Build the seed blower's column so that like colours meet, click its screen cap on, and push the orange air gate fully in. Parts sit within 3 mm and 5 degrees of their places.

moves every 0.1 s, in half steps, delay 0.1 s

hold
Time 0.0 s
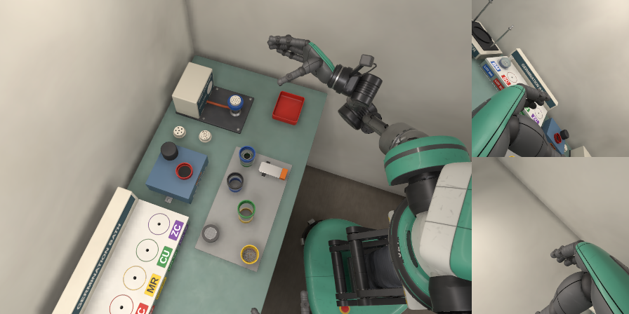C566 R525670387401503486486491599096t515488623i521606624m504606625r487607622l472604602e599749398 L524714252468502595594486532096t515512623i521394624m504394625r487393622l472396602e617772192

L500496500
Re506502495 L502488499e500490500
Re511500490 L502484499e503484501
R501496502 L500486500e505484502
hold
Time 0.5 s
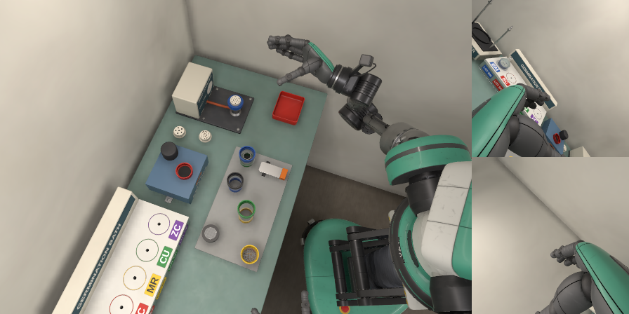C566 R525670387401503486486491599096t515488623i521606624m504606625r487607622l472604602e600749397 L524712251468502595594487532096t515512623i521394624m504394625r487393622l472396602e617770192

hold
R497502499
L500500500
hold
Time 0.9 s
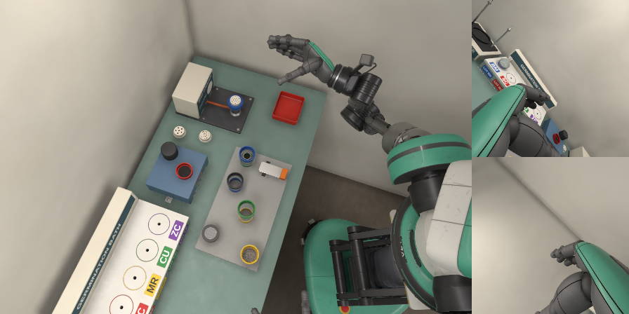C566 R525670387401503486486491599096t515488623i521606624m504606625r487607622l472604602e600749397 L524712252468502595594486532096t515512623i521394624m504394625r487393622l472396602e617770192

R503494501e493500495 L502496499
R504484500e474502475 L502482499e501486502
R504468500e461496455 L502466499e502470504
R504452498e455482444 L503452501501500502500e503456505
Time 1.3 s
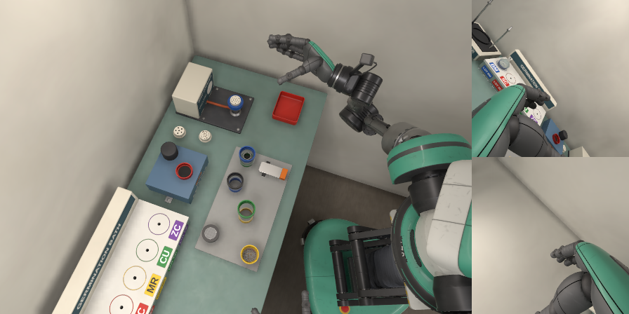C566 R525669387401503486486491599096t515488623i521606624m504606625r487607622l472604602e598749395 L524710252468502595594486532096t515512623i521394624m504394625r487393622l472396602e617769192

R504442498501500502500e453470443 L504442500e500450504
R502442499e459464447 L502442499e497450504
R499452498e473466453 L499452498e500452504
R497458499e481466456 L498460501e504454505
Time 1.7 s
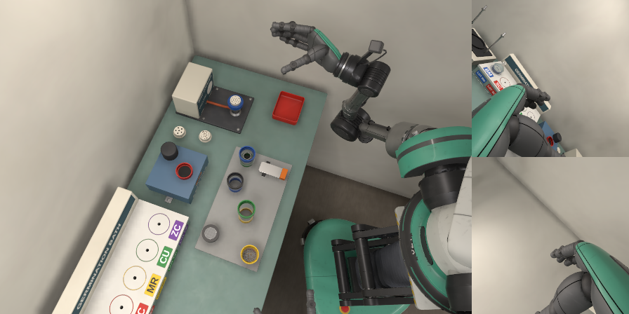C566 R526658387401502486486491599096t515488623i521606624m504606625r487607622l472604602e589743384 L525699252468501595594487532096t515512623i521394624m504394625r487393622l472396602e616759193

R497462499e482468453 L498462501e506456504
R498460501499500498500e480466450 L500460500e504456505
R497462499e479466443 L499462498e507456505
R497470499e487472435 L497470499e512458507
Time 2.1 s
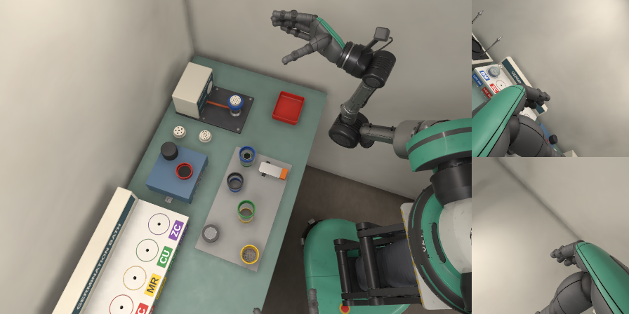C566 R526648387401503486486491599096t515488623i521606624m504606625r487607622l472604602e584734372 L524690252468501595594487532096t515512623i521394624m504394625r487393622l472396602e618748194

R495486498e490484434 L497486499499500498500e514470506
Re491496453
hold
hold
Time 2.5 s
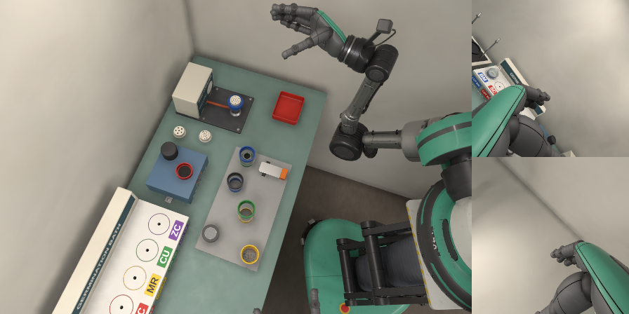C566 R525646387401503486486491599096t515488623i521606624m504606625r487607622l472604602e582732363 L524687251468502595594486532096t515512623i521394624m504394625r487393622l472396602e620744195

hold
hold
B500500507
B501500523
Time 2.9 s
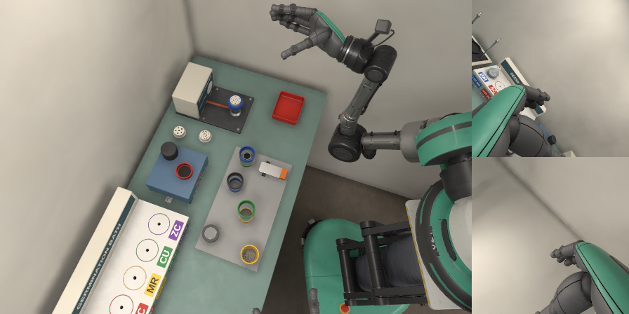C566 R525646387401503486486491599096t515488623i521606624m504606625r487607622l472604602e581733362 L524687251468502595594486532096t515512623i521394624m504394625r487393622l472396602e620744195

B501500541
B501499551
B501499548
B501499535
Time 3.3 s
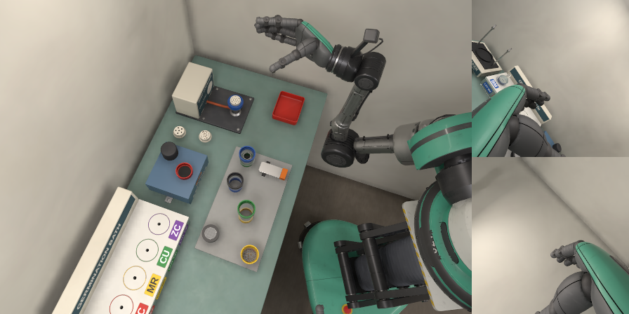C566 R513646373403503475475491596096t515488623i521606624m504606625r487607622l472604602e572733355 L528687239457502590589486542096t515512623i521394624m504394625r487393622l472396602e631744194

hold
hold
hold
hold
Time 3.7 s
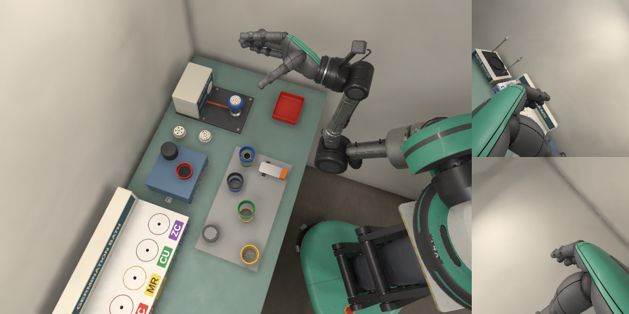C566 R510646368404503471471491595096t515488623i521606624m504606625r487607622l472604602e570732353 L530687234454502589588486546096t515512623i521394624m504394625r487393622l472396602e633744193

hold
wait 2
Ri501500500r500487501l500497502
Ri502500500m501500500r500460494l502476507
Rm502500500r502439468l506444494
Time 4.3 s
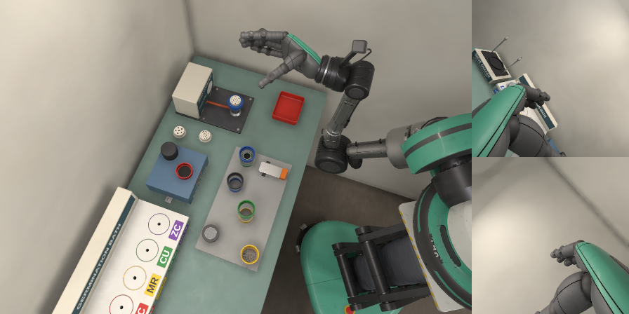C566 R510646368404503471471491595096t515488623i521606624m504606625r487604622l472604602e570732353 L530687234454502589588486546096t515512623i521394624m504394625r487393622l472396602e633744194

Ri502500500m502500500r503448451l507438465
Rr502474452l505460454
Rr501494473l502489463
Rr500500490l500500487
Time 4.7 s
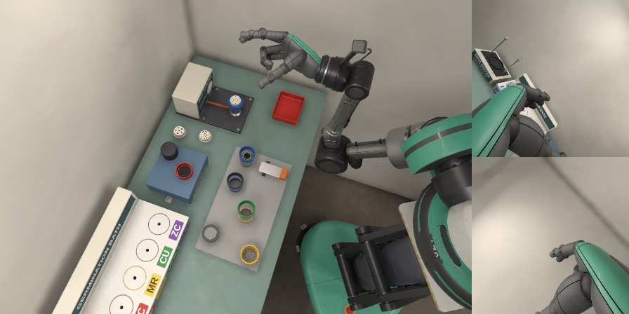C566 R510646368404503471471491595096t515488623i524605624m506606625r490540572l479537569e570732353 L530687234454502589588486546096t515512623i521394624m504394625r487393622l472396602e633744194

R500500500t500501500i500497501m500499500r500500497l500501494
R495514491501498498500t500505501i500493501m500495500
R492536480505494494500 L500500500
R485562463505490490500t500506501m500495500
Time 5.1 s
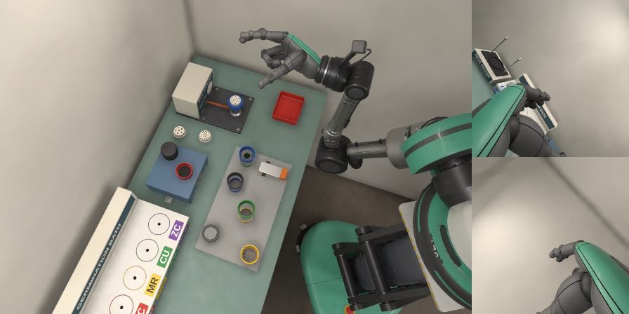C566 R509648367405504470470491595096t515491624i524600626m506604625r490540566l478539560e572735352 L530687234454502589588486546096t515512623i521394624m504394625r487393622l472396602e633744194

R479580452509488487500m500499500
R477590446510486484500t500508502i500497501m500497501r500500499l501501499e565550487
R477596444509486483500t500501500i499500500m500498500r500501500l501500500e571544508
R479598444509484483500i500501500e575538525
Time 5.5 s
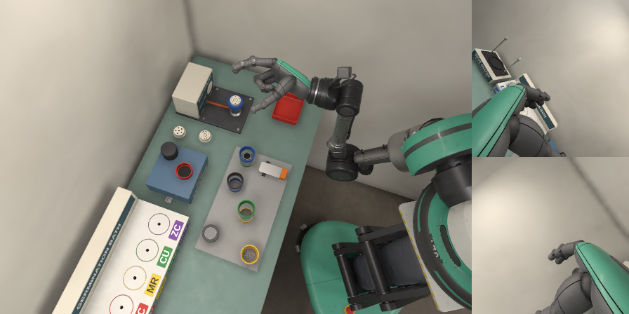C566 R505664357409515462461489591086t515497625i524597626m506600626r490540566l479539559e584744350 L530687234454502589588486546096t515512623i521394624m504394625r487393622l472396602e633744194

R481598443509484483500t500497499i500501499r500500501e573532522
R485598444509484483500e567528507
R487596443510484484500e562522498
R489598443512484484500e560520497
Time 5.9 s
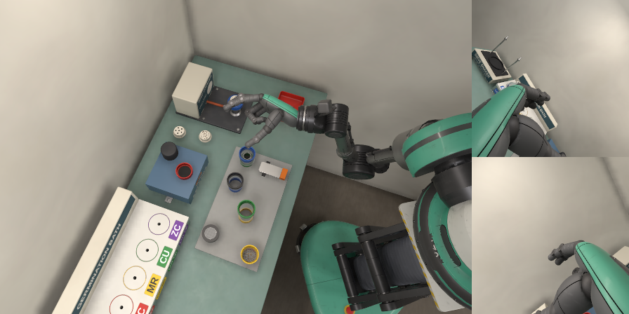C566 R502685345416528454450488586088t515495624i524598625m506599625r490540566l479539560e599750352 L530687234454502589588486546096t515512623i521394624m504394625r487393622l472396602e633744194

R493598442511486482500e555512508
R497600442509486483500e551508518
R500598444509484483500e547506517
R504598444509484483500e544506508
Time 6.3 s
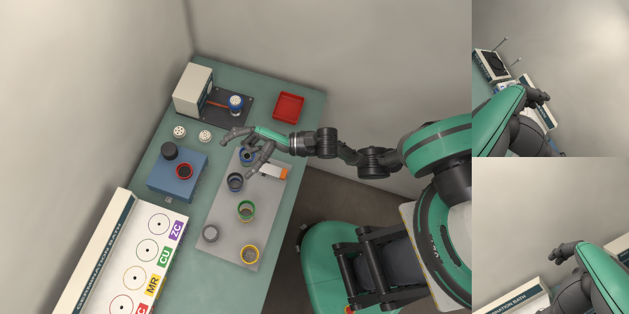C566 R500703335423540450441488580088t515495624i524598625m506599625r490540566l479539560e607752354 L530687234454502589588486546096t515512623i521394624m504394625r487393622l472396602e633744194

R508596443509484483500e540504502
R514598443509484483500e542504502
R521598444510484484500e540502502
R527596444512484484500e540500502
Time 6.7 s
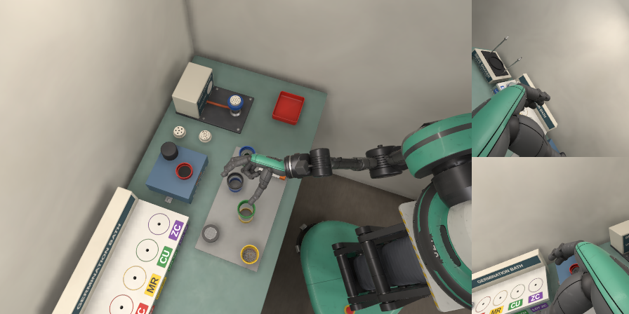C566 R503726322436553444430491571088t515495624i524598625m506599625r490540566l479539560e618753355 L530687234454502589588486546096t515512623i521394624m504394625r487393622l472396602e633744194

R532596446511484482500e539500503
R534592446509486483500e536498502
R536596447509486483500e528498510
R534594446508486485500e519496515
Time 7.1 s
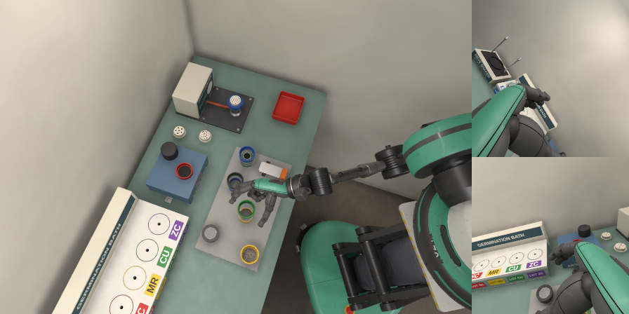C566 R509744312447563443423494564088t515495624i524598625m506599625r490540566l479539560e624753355 L530687234454502589588486546096t515512623i521394624m504394625r487393622l472396602e633744194

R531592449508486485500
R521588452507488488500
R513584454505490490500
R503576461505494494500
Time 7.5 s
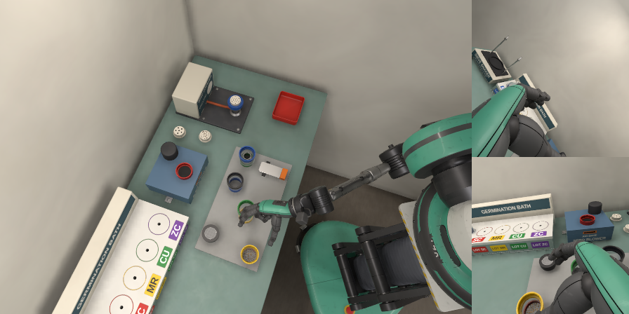C566 R515765300461572442417499556088t515495624i524598625m506599625r490540566l479539560e627753355 L530687234454502589588486546096t515512623i521394624m504394625r487393622l472396602e633744194

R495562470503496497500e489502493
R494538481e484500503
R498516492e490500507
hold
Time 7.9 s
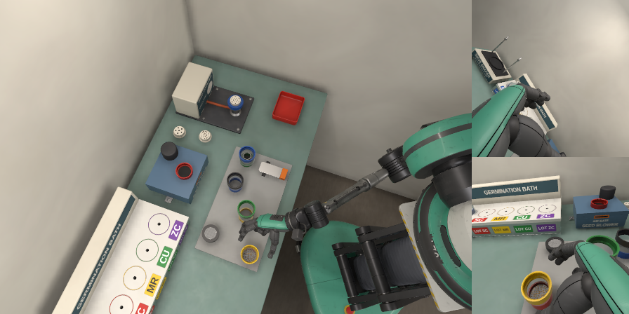C566 R515776294464573443416500554088t515495624i524598625m506599625r490540566l479539560e626753354 L530687234454502589588486546096t515512623i521394624m504394625r487393622l472396602e633744194

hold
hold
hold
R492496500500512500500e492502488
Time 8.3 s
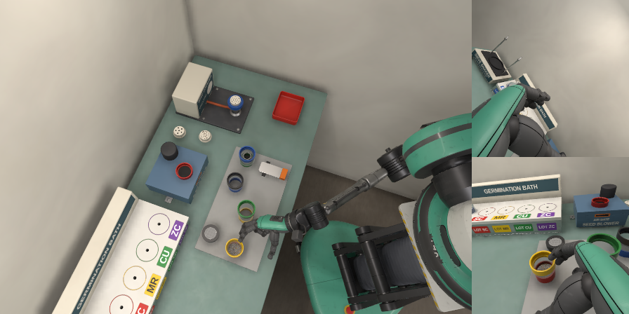C566 R515777294464573443416500554088t515495624i524598625m506599625r490540566l479539560e626753354 L530687234454502589588486546096t515512623i521394624m504394625r487393622l472396602e633744193

R483492499500524500500e483504478
R475490495500532500500e474506468
R474492495500534500500e469506466
R474492495500536500500e464504465
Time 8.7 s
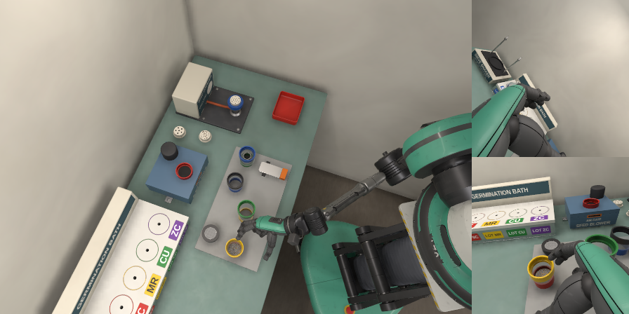C566 R511775294455573449426500567088t515495624i524598625m506599625r490540566l479539560e621754348 L530687234454502589588486546096t515512623i521394624m504394625r487393622l472396602e633744194

R474494495500534500500e461502468
R474500497500530500500e462500472
R479506498500522500500e470500478
R487506500501512502500e484500488
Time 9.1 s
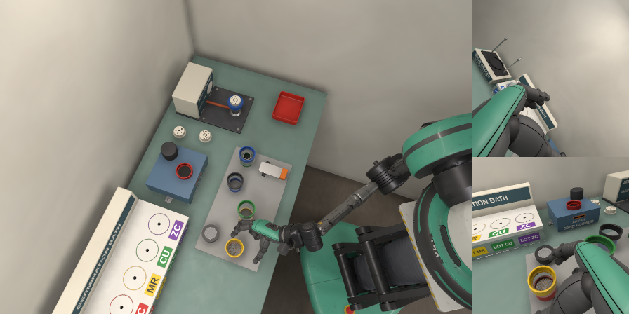C566 R505775294444573461443500582088t515495624i524598625m506599625r490540566l479539560e614754343 L530687234454502589588486546096t515512623i521394624m504394625r487393622l472396602e633744194

hold
R500500500500500500500
hold
R498502501t500503500i500496500m500497500
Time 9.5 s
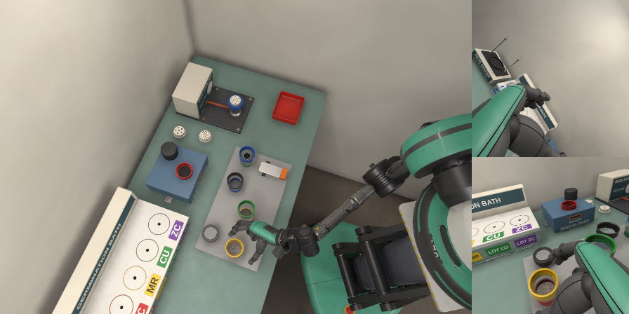C566 R504775294443573462445500584088t515495624i524598625m506599625r490540566l479539560e613754342 L530687234454502589588486546096t515512623i521394624m504394625r487393622l472396602e633744194

R486516502t500509500i500490500m500492500e483498512
R475532506t500512500i500486500m500488500e465494521
R473538506499500498500t500512500i500487500m500488500e460492527
R480536504t500512500i500488500m500488500e466490525
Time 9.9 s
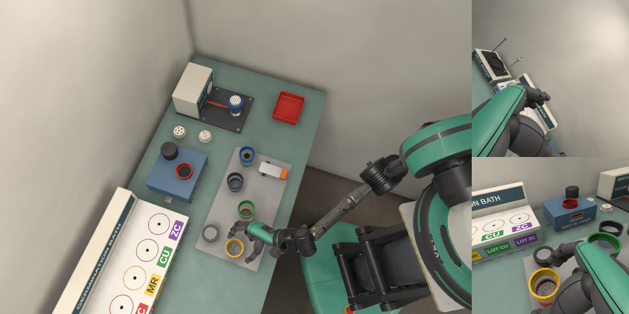C566 R501780295443573462445500584068t515505624i524586625m506589625r490540566l479539560e608753345 L530687234454502589588486546096t515512623i521394624m504394625r487393622l472396602e633744194

R490522503t500511500i500495500m500489500e479494515
R498508501500500500500t500503500i500500501m500495500e492498507
Rt500499500i500500501
Rt500507500i499495500m500497499r500500499l500501499
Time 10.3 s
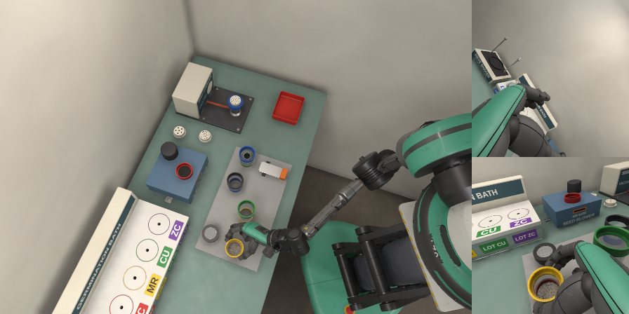C566 R499783295443573462445501584054t516511625i524581626m506580626r490540566l479539560e605753348 L530687234454502589588486546096t515512623i521394624m504394625r487393622l472396602e633744194

Rt500516498i499491499m500493498r500500497l500500498
Rt501523497i499489498m500490498l501500497
Rr500500497l501500497
Rt501522496i499487498m500488498r500500497
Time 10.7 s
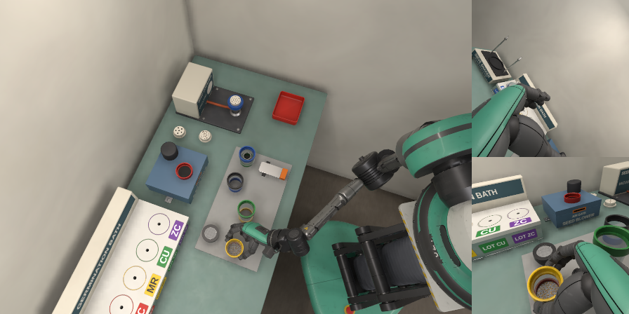C566 R499784295443573462445501584051t515513625i523579626m506579625r490540564l479539558e605753348 L530687234454502589588486546096t515512623i521394624m504394625r487393622l472396602e633744194

Rm500489498r500500497l500500497
R500496500r500500497
R500480500r500500497l500500498
R500458500r500501497l500501498
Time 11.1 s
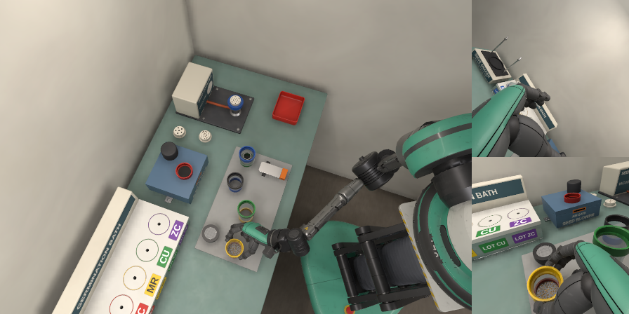C566 R499783295443573462445501584051t515513624i524579625m506579625r490540560l479539554e605753348 L530687234454502589588486546096t515512623i521394624m504394625r487393622l472396602e633744194

R500434500
R498416501
R498412501r500501498l500501499e480494498
R498416501e478494496
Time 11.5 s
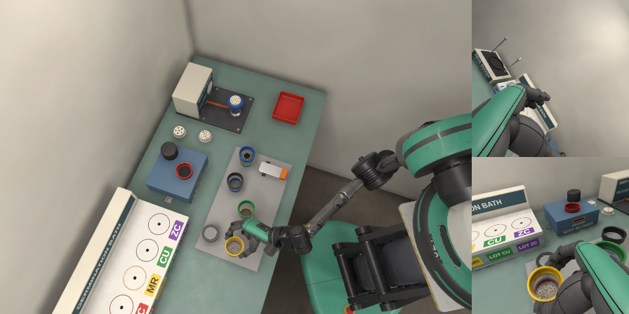C566 R499769295443573462445501584051t515513624i524579625m506579625r490541558l479540552e603752347 L530687234454502589588486546096t515512623i521394624m504394625r487393622l472396602e633744193

R500436500e480494498
R500456500r499501499l500501499e478494504
R500478500e484494509
Re491498505
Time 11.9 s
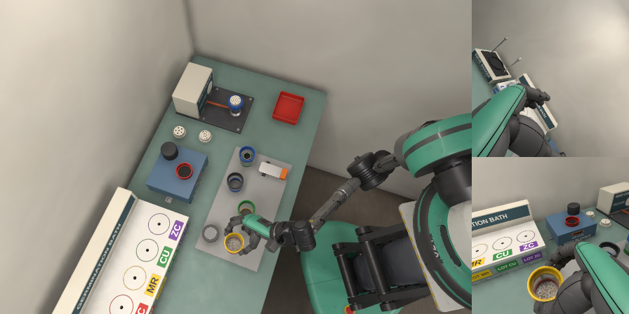C566 R499758295443573462445501584051t515513624i524579625m506579625r490542556l478541551e599751348 L530687234454502589588486546096t515512623i521394624m504394625r487393622l472396602e633744194

hold
hold
R490500514
R476500530
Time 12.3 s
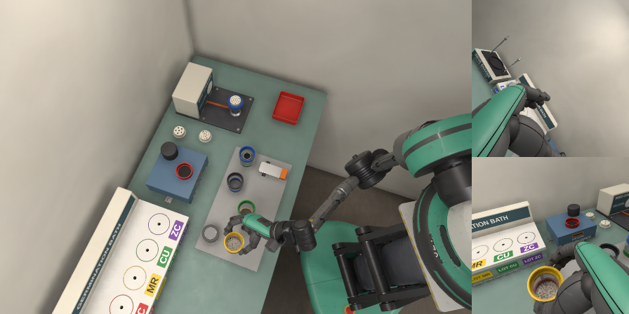C566 R499757295443573462445501584051t515513624i524579625m506579625r489542556l478542551e599751348 L530687234454502589588486546096t515512623i521394624m504394625r487393622l472396602e633745194

R460500554500498500500
R448500570501498498500
R441498581501498498500e477482542
R438498584501498498500e473478544
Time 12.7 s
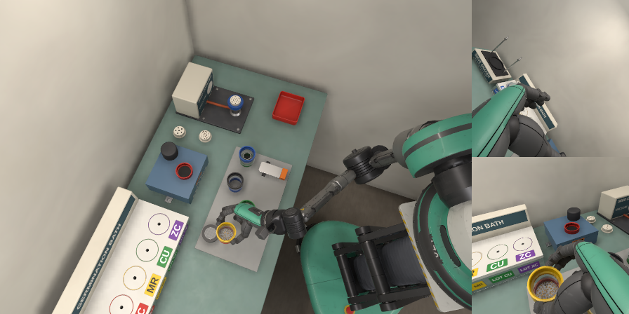C566 R492758304444574462444501583051t515513624i524579625m506579625r489542556l478542551e597750352 L530687234454502589588486546096t515512623i521394624m504394625r487393622l472396602e633744193

R435498589e473476542
R435498589501498498500
R434496587
R436498586502496499500
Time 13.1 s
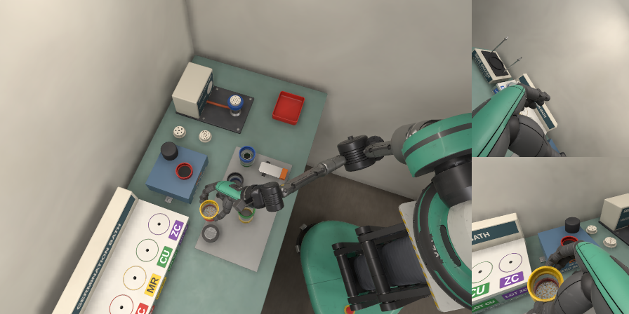C566 R479757322446575462443501582051t515513624i524579625m506579625r489542556l478542551e591745360 L530687234454502589588486546096t515512623i521394624m504394625r487393622l472396602e633744194

R438500586
R438498586501498498500
R439500581501498498500e463468524
R442504578e465468521
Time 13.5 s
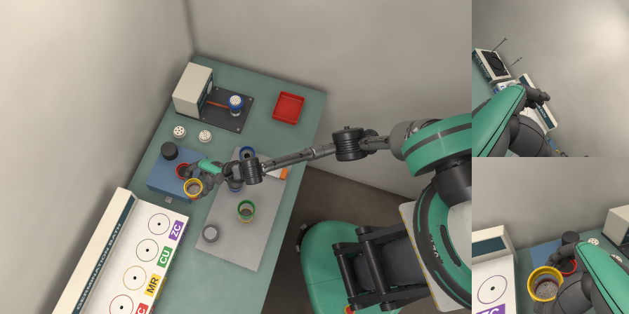C566 R464757341448576461441501581051t515513624i524579625m506579625r489542556l478542551e583738366 L530687234454502589588486546096t515512623i521394624m504394625r487393622l472396602e633744194

R449508572e471472513
R455510566
R464510553
R473510542
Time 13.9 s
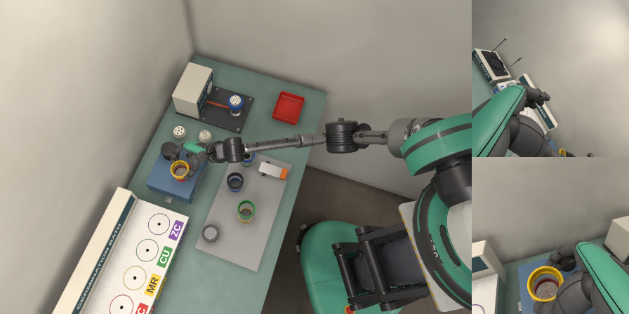C566 R454758354448576461441501580051t515513624i524579625m506579625r489542556l478542551e578734368 L530687234454502589588486546096t515512623i521394624m504394625r487393622l472396602e633744193

R484506524
hold
hold
hold
